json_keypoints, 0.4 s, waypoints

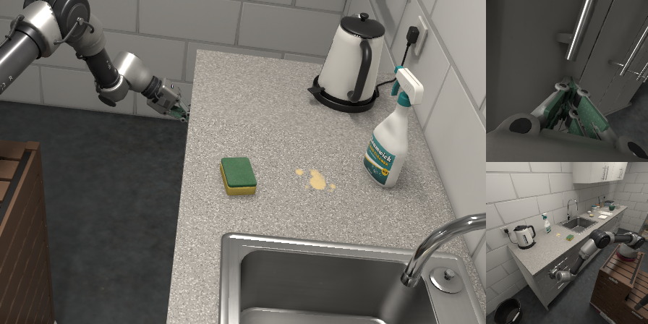R 745 542 152, 82 -2 -57, -57 -4 -82, 0. Camera 734 -918 1186, 9 78 -62, 99 0 14
{"arm": {"points": [645.9, 543.7, 219.8, 750.5, 542.2, 160.2, 739.2, 541.4, 143.7]}}

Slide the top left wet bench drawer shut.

{"arm": {"points": [657.0, 543.8, 220.3, 761.4, 542.4, 160.3, 750.0, 541.5, 143.8]}}
